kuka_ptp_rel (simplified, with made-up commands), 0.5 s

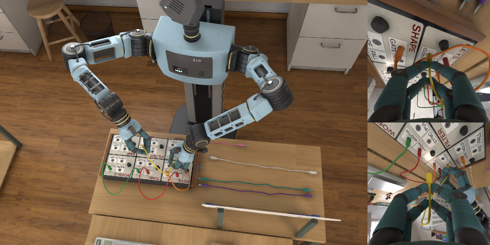R joints 112 53 -99 110 105 -51 -91, 514 -75 211, 36 56 -74, -84 54 0, 1, tips 19 -7 132, 19 10 132, -19 6 130, -19 -6 130. L joints 123 31 -129 108 -69 34 90, 495 29 91, 25 -43 -87, 89 46 2, 1, tips 18 10 131, 19 -7 130, -19 -8 131, -19 4 131. Torso joints 647. Base. Camera 965 296 1383, -45 -19 -87, -26 96 -8

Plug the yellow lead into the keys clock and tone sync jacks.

R: PTP_REL {A1 -1.06, A2 0.87, A3 -0.78, A4 1.61, A5 -1.67, A6 1.46, A7 0.64}
R: GRIP(0.2)
L: PTP_REL {A1 7.45, A2 7.64, A3 3.63, A4 4.62, A5 5.09, A6 8.67, A7 -2.86}
L: GRIP(50.1)
L: SET_thumb({thumb_x 0.8, thumb_y 24.1, thumb_z 1.0})
L: SET_index({index_x 0.0, index_y -35.5, index_z 1.5})
L: SET_middle({middle_x 0.0, middle_y -27.9, middle_z 2.7})
L: SET_ring({ring_x 0.0, ring_y 32.0, ring_z 2.8})
